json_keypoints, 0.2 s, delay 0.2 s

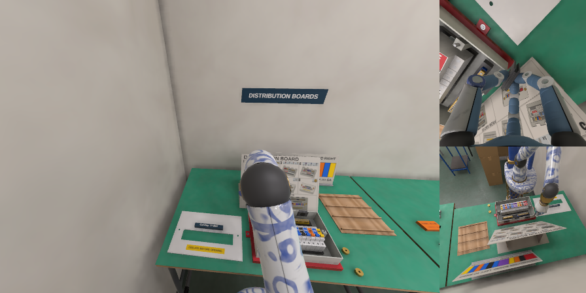R 534 38 107, -1 4 -100, 97 22 0, 7, tips 0 -16 146, 7 7 143, -6 7 143. Base. Camera 30 158 720, 86 6 -51, 7 -100 0
{"arm": {"points": [535.0, 32.6, 226.6, 520.9, 34.5, 106.6, 547.3, 40.6, 106.7], "thumb": [0.0, -15.8, 146.5], "index": [7.4, 6.6, 143.2], "middle": [-5.8, 6.9, 143.5]}, "base": [0.0, 0.0, 0.000]}

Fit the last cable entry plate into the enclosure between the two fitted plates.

{"arm": {"points": [538.3, -70.4, 246.8, 523.5, -60.0, 127.8, 543.3, -57.9, 127.2], "thumb": [0.0, 1.8, 137.2], "index": [3.3, -6.4, 138.4], "middle": [-2.9, -7.2, 137.6]}}
